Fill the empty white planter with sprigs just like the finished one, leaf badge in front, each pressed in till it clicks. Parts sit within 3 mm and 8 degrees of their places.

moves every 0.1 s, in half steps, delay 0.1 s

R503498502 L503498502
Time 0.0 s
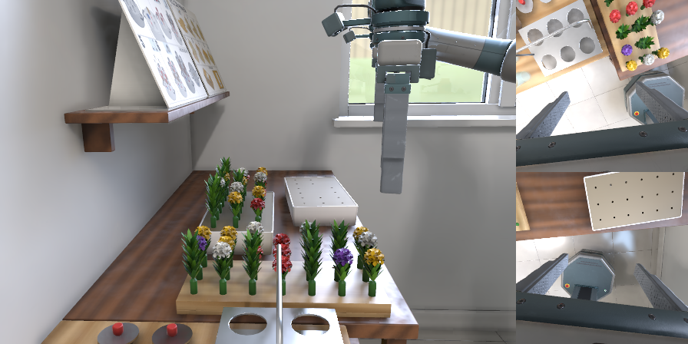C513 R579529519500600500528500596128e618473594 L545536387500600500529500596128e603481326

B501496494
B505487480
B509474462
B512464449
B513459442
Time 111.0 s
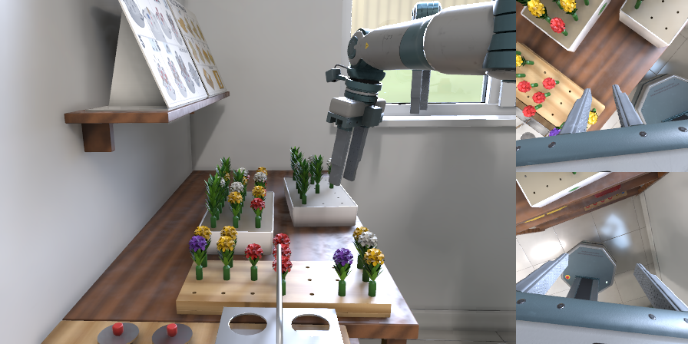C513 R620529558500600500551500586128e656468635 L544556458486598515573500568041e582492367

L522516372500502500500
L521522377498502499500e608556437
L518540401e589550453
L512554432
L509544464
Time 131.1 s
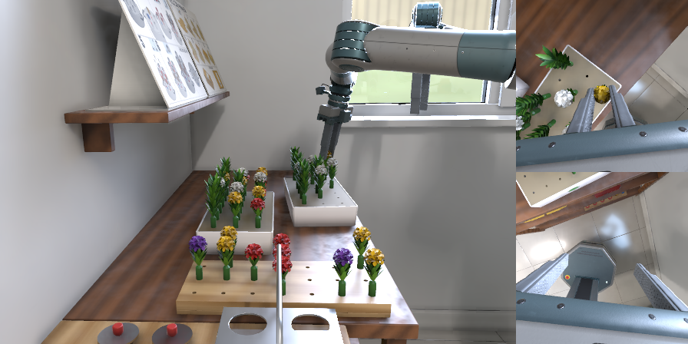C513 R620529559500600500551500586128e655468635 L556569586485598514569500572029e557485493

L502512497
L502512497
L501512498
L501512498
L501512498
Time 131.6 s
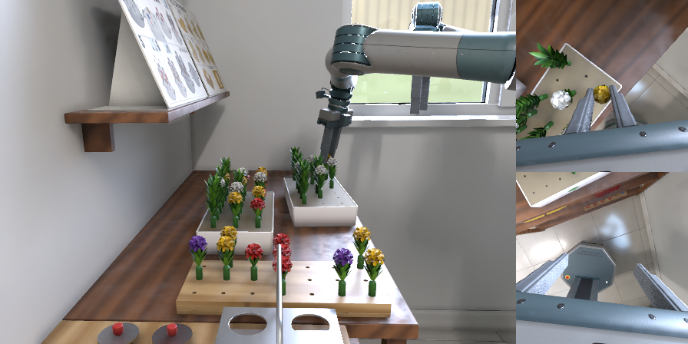C513 R620529559500600500551500586128e655468635 L557572586484598514570500572030e557487493

L501514498500500500490
L501520498
L500524497
L500530497
L500532497
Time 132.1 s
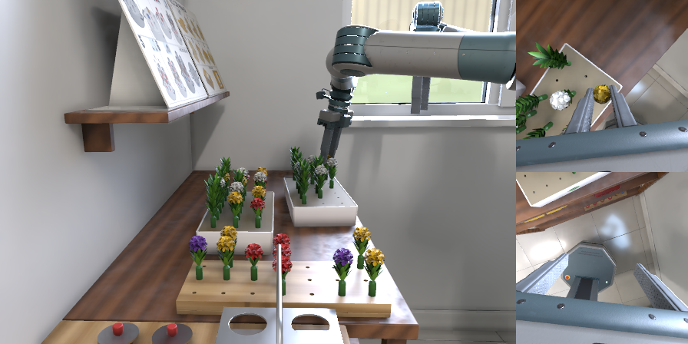C513 R620529558500600500550500586128e655468635 L557572586484598515569501572031e557488494

L500500500500500500500
L501500498498500499500
hold
hold
hold
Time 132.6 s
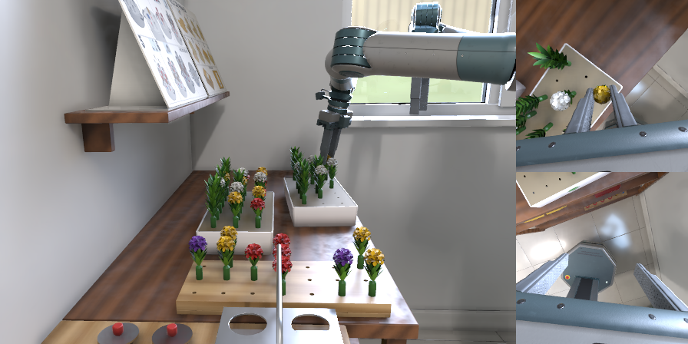C513 R620529559500600500551500586128e655468635 L556572586484598515569500572031e557488493

hold
L504498498498500499510
L504496498
L502494497
L501488498
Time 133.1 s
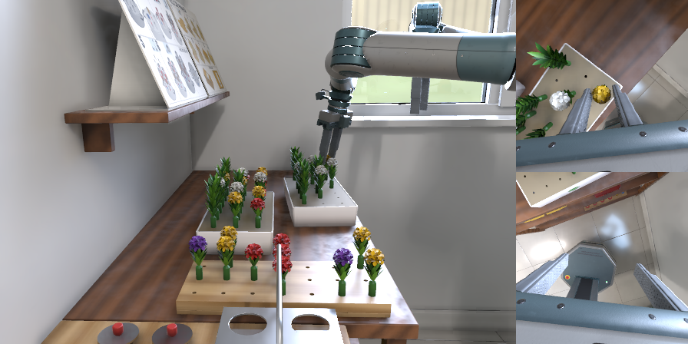C513 R620529559500600500551500586128e655468635 L557572586485598515569500572041e557488493

L501470498
L501448496
L495424484
L485412467e492450464
L468422435e480456436
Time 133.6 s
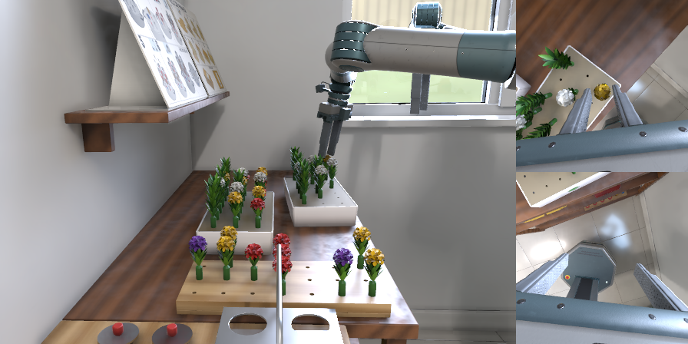C513 R620529559500600500551500586128e655468635 L556565585485598514569500572041e557484492

L454442407e471466407
L445470386e465486388
L442488379501502498500e467496382
L439496376e472506383
L441498378e479506383
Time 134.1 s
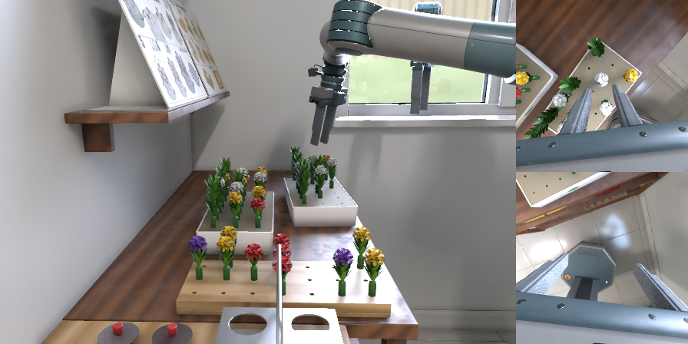C513 R620529559500600500550500586128e655468635 L546553566485598515570500572041e551477471

L441500378498502499500e486506383
L441500378
L441500378497502500500
L441500378499502502500
L442500379
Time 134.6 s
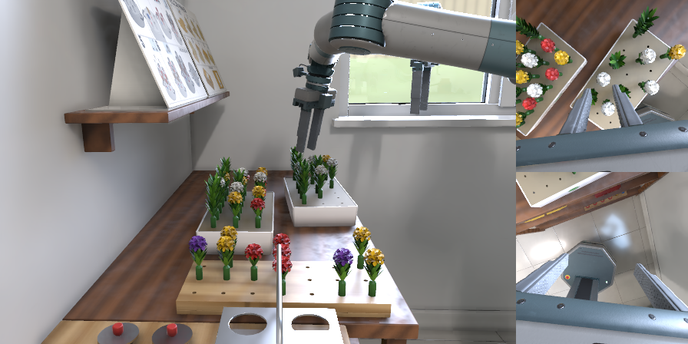C513 R620529558500600500551500586128e655468635 L533554539486598515571500571041e548478444

L442500379500502500500e512512395
L442498379e516510403
L441498380498502499500e521512404
L440498379e522516412
L440498379499502502500e525516414
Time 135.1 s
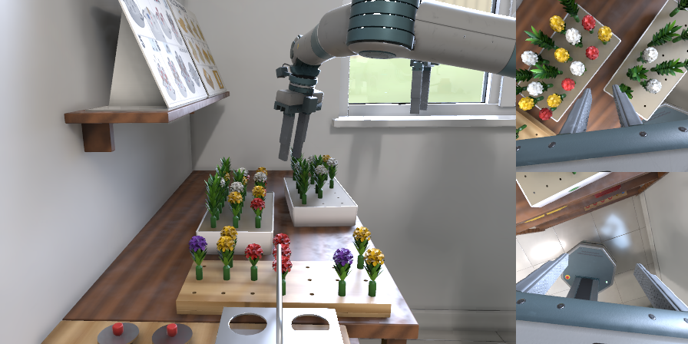C513 R620529558500600500551500586128e655468635 L519554512486598516572499569041e551481419

L441498380499502502500e527512423
L441498380
L441500380
L442500379
L442500379500502500500
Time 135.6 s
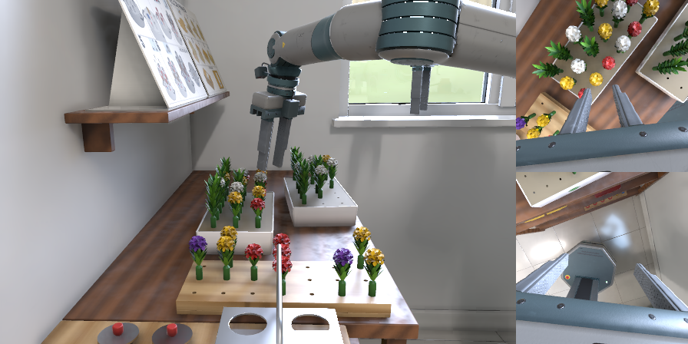C513 R620529558500600500551500586128e655468635 L505554485486598516573500568041e558484400

L441498380e523512455
L441502380499502502500e520510463
L443510382e518510469
L447530389e512518477
L453552401e505524486
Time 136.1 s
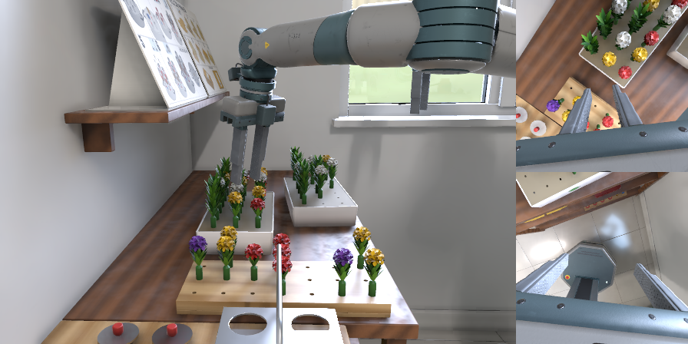C513 R620529558500600500551500586128e655468635 L492555457486598516574499567041e564488389

L466572428e503530492
L480580456499500502500e496530502
L493556482e496518505
L499526494
hold
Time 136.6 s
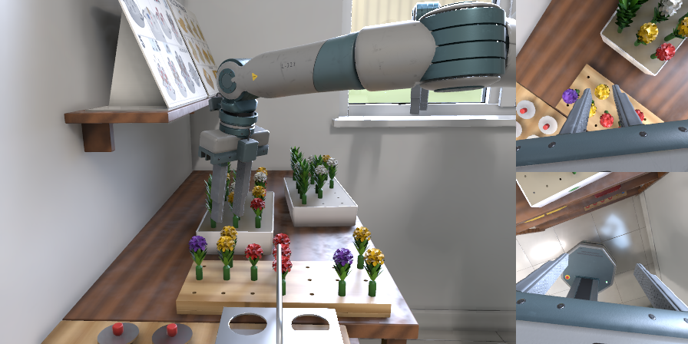C513 R620529558500600500551500586128e656468635 L484570442486598516574500567041e565493386

hold
hold
hold
hold
L503496502
L505496504
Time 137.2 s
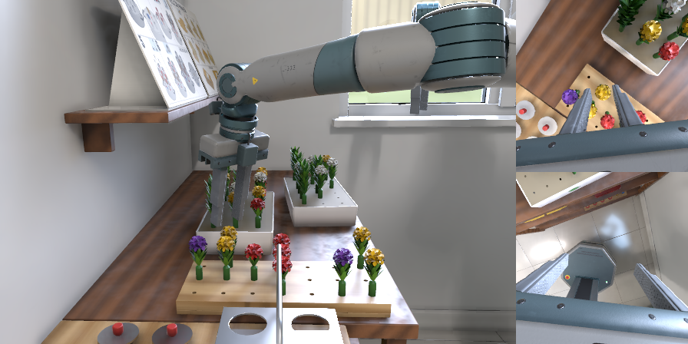C513 R620529558500600500551500586128e656468635 L484571442486598515574500567041e565493386

hold
hold
hold
L503520500
L503542500
L503552500
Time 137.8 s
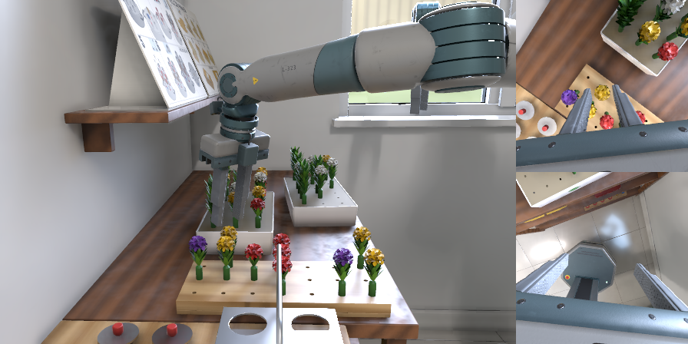C513 R620529558500600500551500586128e656468635 L484571443486598515574500567041e565493386

L502542501
L502522501
hold
hold
L504496501500500500483
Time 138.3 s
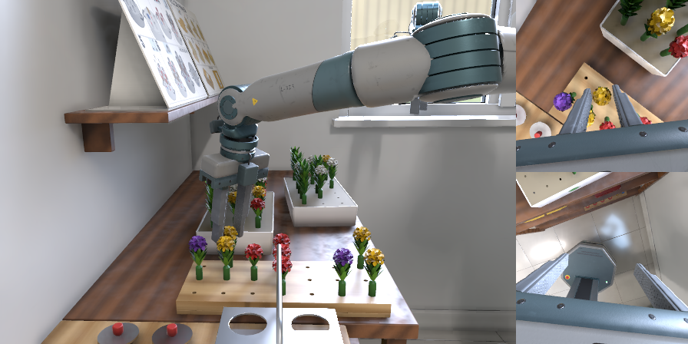C513 R620529558500600500550500586128e656468635 L484580443486598515574500567041e564496387

hold
hold
hold
hold
hold
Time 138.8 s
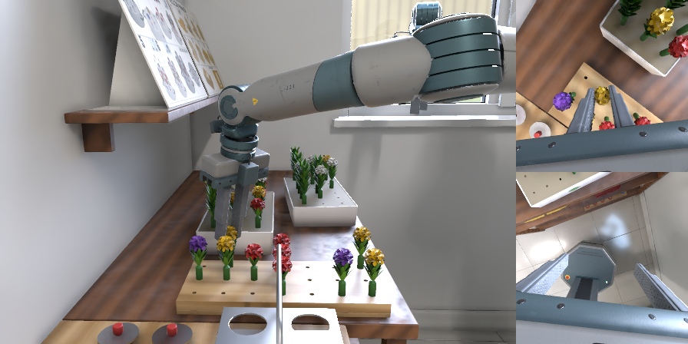C513 R620529558500600500551500586128e656468635 L484580443486598515574500567027e564496387

L502470501500500500496
L502442501
L503410502
L506392509
L513384529e495462511
L523388554e490456520
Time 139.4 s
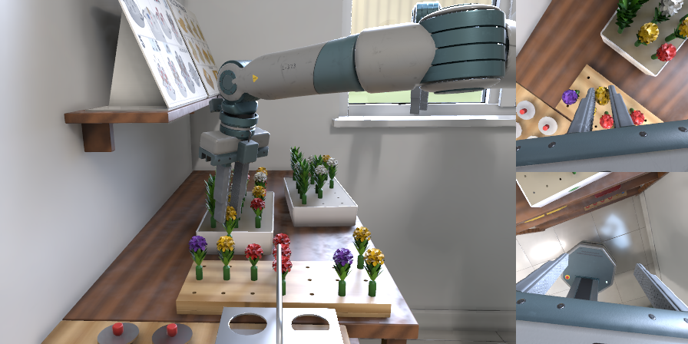C513 R620529558500600500550500586128e656468635 L484567443486598516574500567026e565493386

L531404582
L539426603
L544446616
L548462624500498500500e469476559
L548472627e470472565
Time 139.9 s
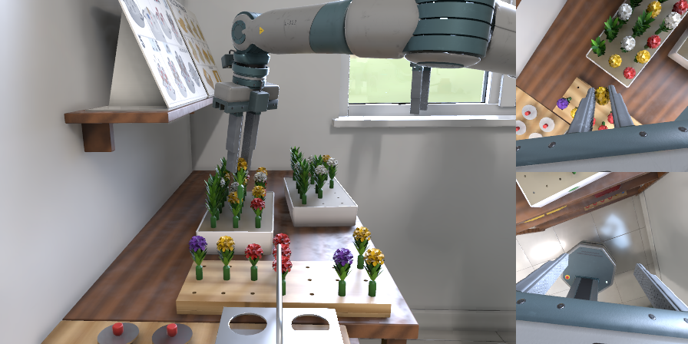C513 R620529558500600500551500586128e656468635 L491547461486598515574500567026e562485392

L550476628
L550476628501498498500
L550476628
L548476627500498500500e470476589
L548478627500498500500e472474596
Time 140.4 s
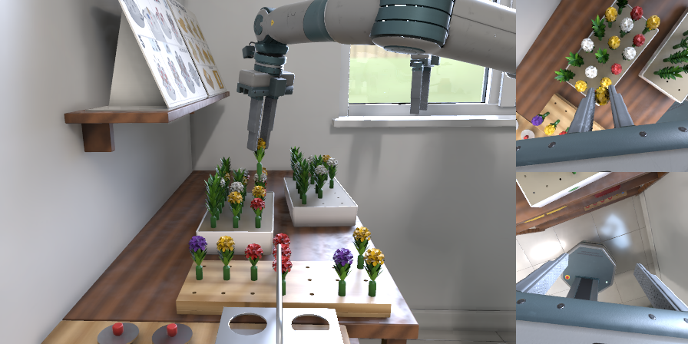C513 R620529558500600500551500586128e655468635 L501542489486598515573500569026e556479407

L549476630e476472601
L549476630502498501500e480476602
L547476629502498501500e484478607
L548476627e487478612
L548476627500498500500e492480616
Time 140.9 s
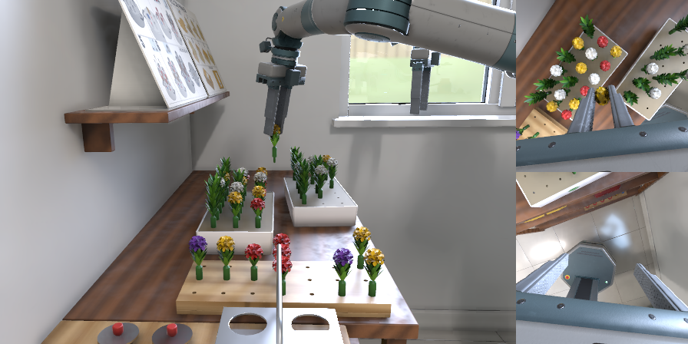C513 R620529558500600500550500586128e655468635 L511537518485598515572500570026e551473428

L548476627e497482619
L550476628500498500500e503486621
L550478628e510486621
L548484627502498501500e515490622
L547494626502498501500e519498623
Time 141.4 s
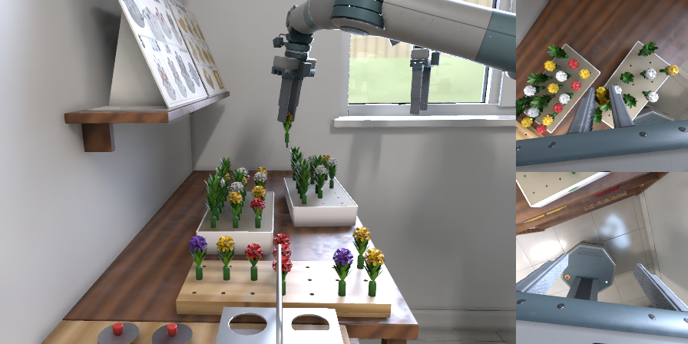C513 R620529558500600500550500586128e655468635 L521533547485598514571500571026e550468454

L546522617e520514616
L541554604e516534603
L527590572e507552572
L514612538e497566542
L506618512e491568519
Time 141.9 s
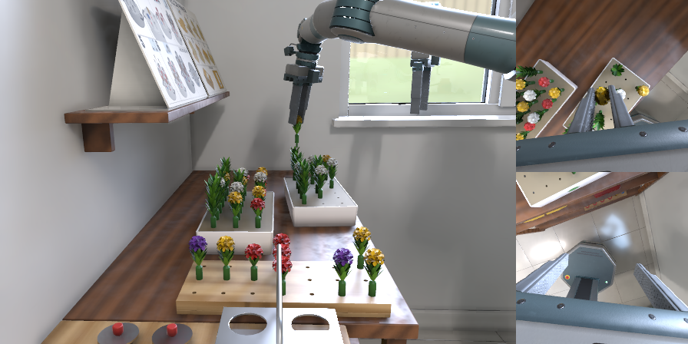C513 R620529559500600500551500586128e655468635 L530540572485598514570501571026e554472478

L503608502e491562509
L503586500e494552508
L504562498e495542506
L503534500e498528506
L501514498e500510503
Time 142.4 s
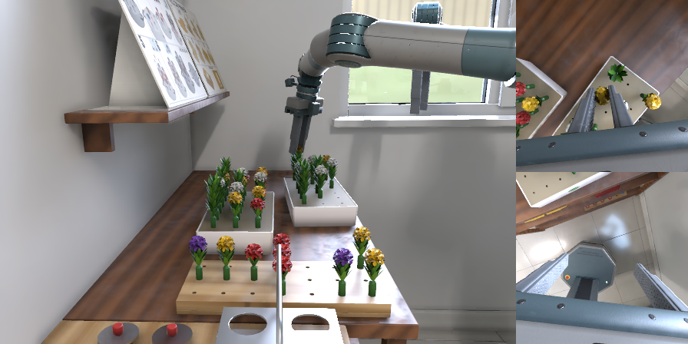C513 R620529558500600500550500586128e655468635 L531562574485598514570500571026e552484480

Le502502504
hold
hold
hold
hold
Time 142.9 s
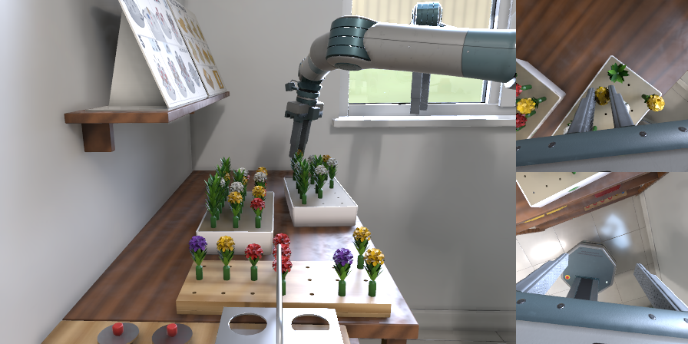C513 R620529559500600500551500586128e655468635 L531565574485598514570500571026e552484480

L502498497
L501498496
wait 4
L501502498
L500506497
L498510496
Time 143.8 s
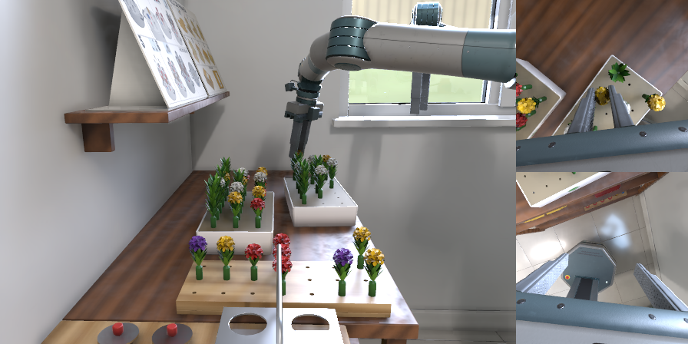C513 R620529559500600500551500586128e655468635 L530565573485598514570500571026e552484480

L500512497
L501512498
L501512498
L501512498
L501512498
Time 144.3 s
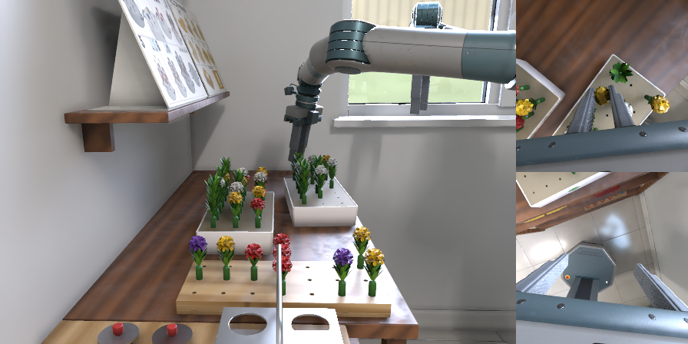C513 R620529559500600500551500586128e655468635 L530568573485598514570500571027e552486480

L501512498
L501512498
L501512498
L503512500
L504512498
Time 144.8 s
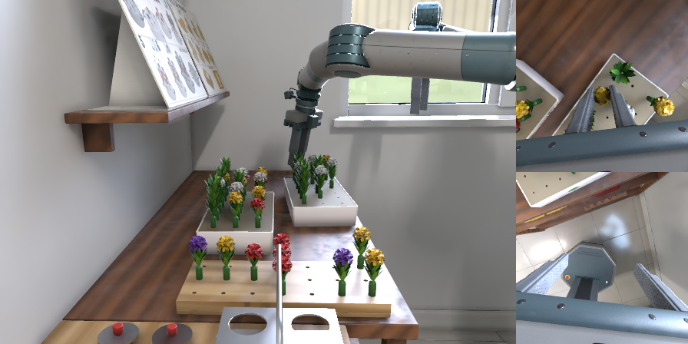C513 R620529559500600500551500586128e655468635 L530571573485598514570500571030e552488480

L504512498500500500504
L502514497
L502520497
L501524498
L501530498
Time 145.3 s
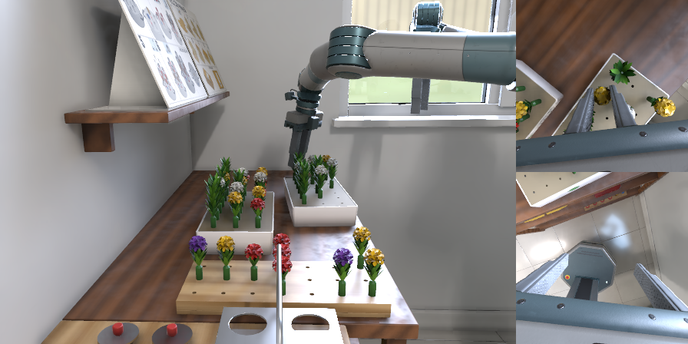C513 R620529558500600500550500586128e655468635 L530572573484598515570500571030e552489480

L502534497
L502534497
hold
hold
hold
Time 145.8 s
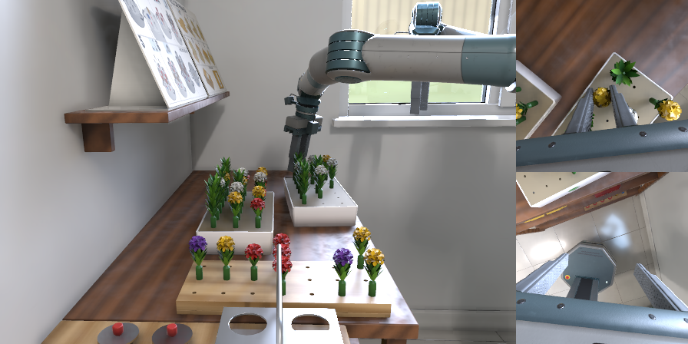C513 R620529558500600500551500586128e655468635 L530575573485598515570500571030e552491481

hold
L504504498
L504500498500500500500
L504498498
hold
L504498498
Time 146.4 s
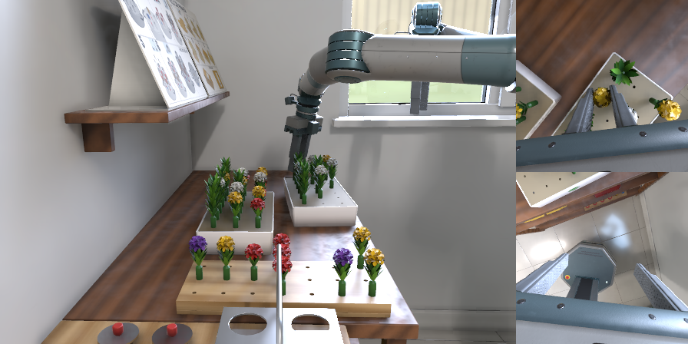C513 R620529559500600500551500586128e655468635 L530575573484598515570500572030e552491480

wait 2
L504498498500500500490
hold
L504502498
L504506498
L504510498
L504516498
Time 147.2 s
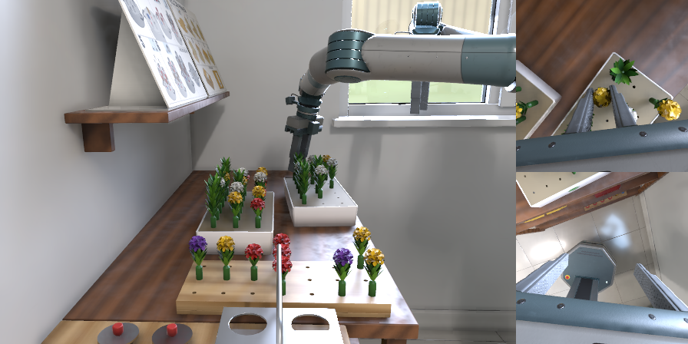C513 R620529558500600500550500586128e655468635 L530575573484597515570501572030e552491480

L504520498
L504526498
L504530498
L502536497
L502540497
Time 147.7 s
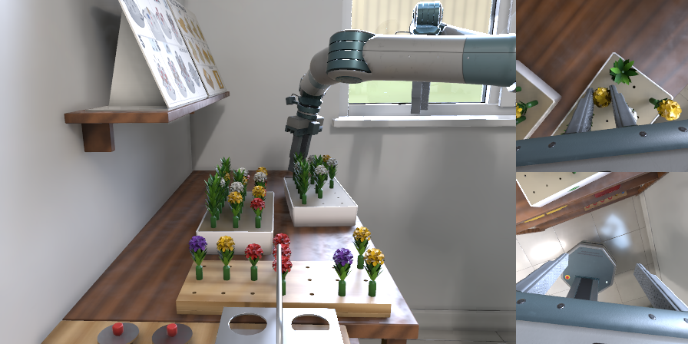C513 R620529558500600500550500586128e655468635 L530575573483597515570501572030e552492480

L504542498e502520511
hold
L500500500500500500500
L501498498500500497500
hold
